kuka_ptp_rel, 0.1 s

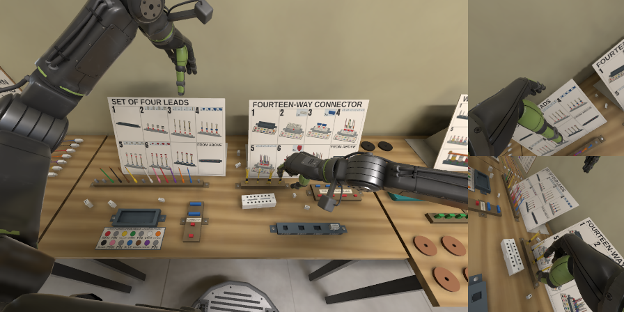R joints 87 59 -109 122 49 -27 31, 442 -122 944, 18 13 -98, 59 78 21, 19, tips 15 23 125, 15 71 126, 7 43 74, -10 41 66, -21 39 59. L joints 87 35 -56 90 58 -98 43, 580 187 1180, 0 0 -100, -100 0 0, 96, tips 15 12 123, 21 -106 124, 4 -106 125, -13 -107 122, -28 -104 102. Torso joints 462. Base. Head 6 49. Camera 102 8 1428, 65 7 -75, 10 -99 0

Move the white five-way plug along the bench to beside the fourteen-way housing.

R: PTP_REL {A1 2.11, A2 -0.79, A3 -1.65, A4 0.28, A5 0.29, A6 -0.42, A7 0.04}
R: GRIP(19.7)
L: PTP_REL {A1 -0.10, A2 0.04, A3 -0.02, A4 0.10, A5 -0.04, A6 0.05, A7 0.06}
SET_torso({t1 0.8})
